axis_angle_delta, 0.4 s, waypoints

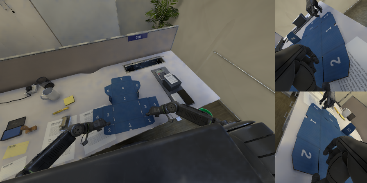R 324 -178 762, 3 10 -99, 31 95 11, 29, tips 13 11 91, 13 68 91, 5 37 62, -8 34 56, -17 33 50. L 324 177 759, 4 -11 -99, -30 95 -12, 29, tips 13 -11 91, 13 -68 91, 5 -36 62, -8 -34 55, -18 -33 50. Base. Camera 119 -17 1458, 54 -13 -83, -23 -97 0

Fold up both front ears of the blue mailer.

right position: -0.2 -0.1 -0.7; rotation: -0.90 0.42 0.13 0.4; thumb: 0.0 0.0 0.0; index: 0.0 0.0 0.1; middle: 0.0 0.0 0.0; ring: 0.0 0.0 0.0; little: -0.1 0.0 0.1
left position: -0.2 0.0 -0.7; rotation: 0.97 0.24 -0.10 0.3; gripper: 3.0; index: 0.0 0.0 0.0; middle: 0.0 0.0 0.0; ring: 0.0 0.0 0.0; little: 0.1 0.0 0.0
base: 0.0 0.0 0.0
